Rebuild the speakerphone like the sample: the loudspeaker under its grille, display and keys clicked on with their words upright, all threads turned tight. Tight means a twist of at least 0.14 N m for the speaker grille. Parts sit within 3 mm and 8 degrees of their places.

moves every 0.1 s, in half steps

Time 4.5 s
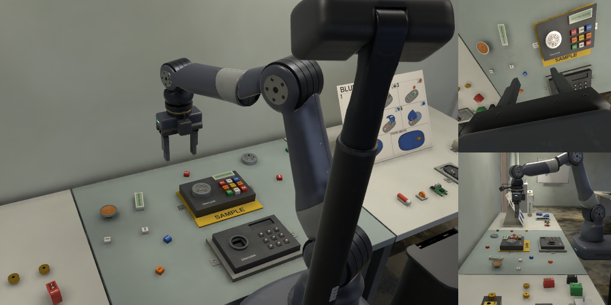C532 R472664497501600500589499546066e531583440

R381524496
R384534496
R388542494
R394554496
R398566497
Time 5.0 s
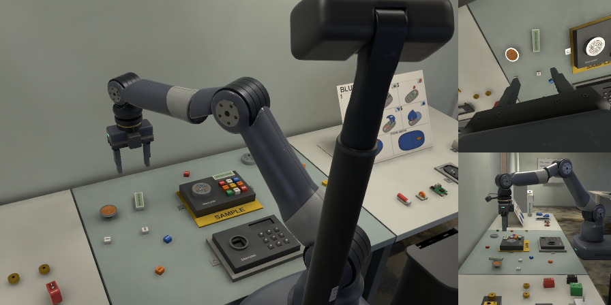C532 R438676496501600500589499546066e509600448

R416580498
R430594496
R453600499
R470598499
R486574502
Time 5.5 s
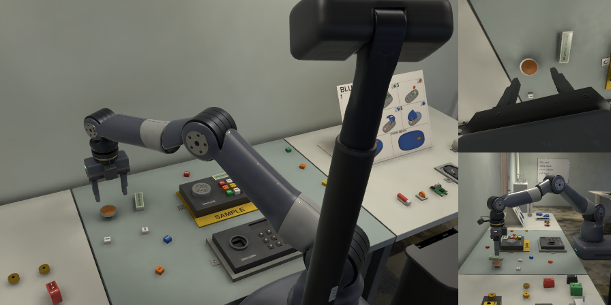C532 R423702495501600500589500546066e493620452

R496546499
R501520498
R503504500500500500500
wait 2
R503498500
hold
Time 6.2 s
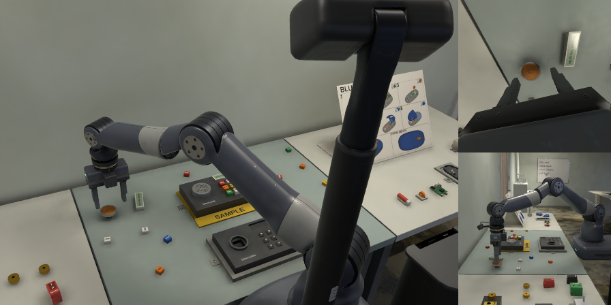C532 R422706495500600500589500546066e492623453

R504498498
R504496498
hold
hold
hold
R494510498
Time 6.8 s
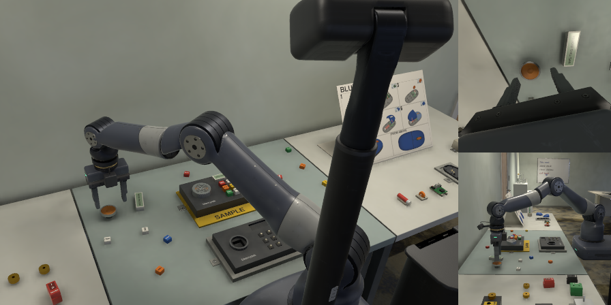C532 R422706495500600500589500546066e492623453

R485524496
R488532496
R497532498500500500475
R502516501
R503504500
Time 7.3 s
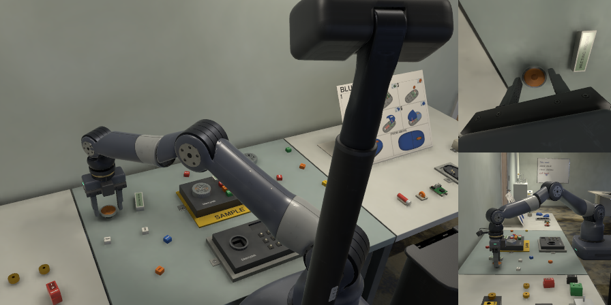C532 R420713495501600500589499546057e489628454

R503498500
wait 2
R501496498
R503482500500500500504
R508466496
R530446491
